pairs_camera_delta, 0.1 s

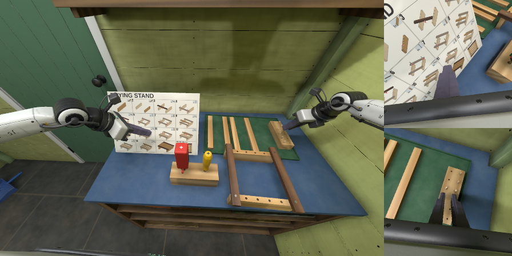R 488 -3 653, -2 32 95, 100 -5 4, 16. L -192 21 553, 45 23 86, 70 51 -51, 0. Base. Head 5 45. Camera 1357, 0 -71 -71

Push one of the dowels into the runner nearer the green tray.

R: position x=+18 y=-10 z=+29 rotation rx=+2.9 ry=+6.9 rz=+7.0 | L: position x=+0 y=+0 z=+0 rotation rx=+0.0 ry=+0.1 rz=+0.0 grip=+1
